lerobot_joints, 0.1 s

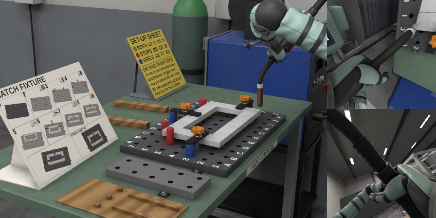R joints 78 80 -68 129 45 48 91, 338 -62 382, -56 82 11, 70 40 59, 0, tips 15 17 106, 16 24 77, 4 24 73. L joints 118 53 -99 104 -42 44 12, 459 -48 223, 48 -75 -46, 80 17 57, 0, tips 22 -44 99, 16 -32 57, 5 -24 53. Torso joints 252. Base. Camera -225 1660 623, 54 -78 -32, -82 -57 0
{"right_j1.pos": 77.7, "right_j2.pos": 80.0, "right_j3.pos": -68.2, "right_j4.pos": 129.2, "right_j5.pos": 45.2, "right_j6.pos": 47.9, "right_j7.pos": 90.6, "right_grip.pos": 0, "right_thumb_x.pos": 14.5, "right_thumb_y.pos": 16.8, "right_thumb_z.pos": 105.8, "right_index_x.pos": 16.0, "right_index_y.pos": 24.1, "right_index_z.pos": 77.5, "right_middle_x.pos": 4.3, "right_middle_y.pos": 23.9, "right_middle_z.pos": 72.7, "left_j1.pos": 118.4, "left_j2.pos": 52.5, "left_j3.pos": -99.3, "left_j4.pos": 103.8, "left_j5.pos": -41.8, "left_j6.pos": 44.3, "left_j7.pos": 12.1, "left_grip.pos": 0, "left_thumb_x.pos": 21.9, "left_thumb_y.pos": -43.7, "left_thumb_z.pos": 99.0, "left_index_x.pos": 16.2, "left_index_y.pos": -31.8, "left_index_z.pos": 57.1, "left_middle_x.pos": 5.2, "left_middle_y.pos": -24.1, "left_middle_z.pos": 53.1, "t1.pos": 251.7, "forward.pos": 0.0, "left.pos": 0.0, "turn_left.pos": 0.0}

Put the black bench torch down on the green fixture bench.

{"right_j1.pos": 79.6, "right_j2.pos": 80.3, "right_j3.pos": -67.8, "right_j4.pos": 128.7, "right_j5.pos": 45.7, "right_j6.pos": 46.9, "right_j7.pos": 92.7, "right_grip.pos": 0, "right_thumb_x.pos": 15.3, "right_thumb_y.pos": 25.6, "right_thumb_z.pos": 105.3, "right_index_x.pos": 15.3, "right_index_y.pos": 17.8, "right_index_z.pos": 69.3, "right_middle_x.pos": 4.4, "right_middle_y.pos": 20.1, "right_middle_z.pos": 64.1, "left_j1.pos": 120.1, "left_j2.pos": 52.6, "left_j3.pos": -99.0, "left_j4.pos": 103.2, "left_j5.pos": -41.7, "left_j6.pos": 46.1, "left_j7.pos": 12.9, "left_grip.pos": 0, "left_thumb_x.pos": 22.4, "left_thumb_y.pos": -48.1, "left_thumb_z.pos": 97.3, "left_index_x.pos": 14.2, "left_index_y.pos": -32.6, "left_index_z.pos": 50.1, "left_middle_x.pos": 6.2, "left_middle_y.pos": -27.1, "left_middle_z.pos": 49.3, "t1.pos": 252.1, "forward.pos": 0.0, "left.pos": -0.1, "turn_left.pos": 0.0}
